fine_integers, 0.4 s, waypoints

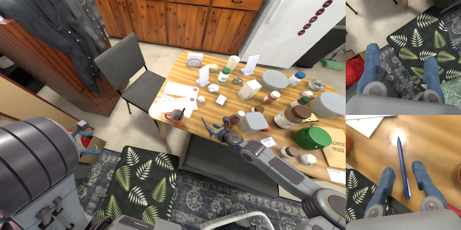R 516 -145 52, 61 44 -66, 58 -81 0, 28. L 258 351 215, 35 -13 -93, -68 -72 -15, 72. Base. Camera 222 15 672, 45 11 -89, 24 -97 0
51551,-14531,5234,-25234,-8087,-11474,2790,25793,35112,21523,-28374,11806,-5959,7200,0,0,0

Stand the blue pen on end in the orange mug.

53056,-12853,1738,-25291,-7919,-11632,846,25797,35135,21533,-28374,11807,-5960,7200,1,-1,1
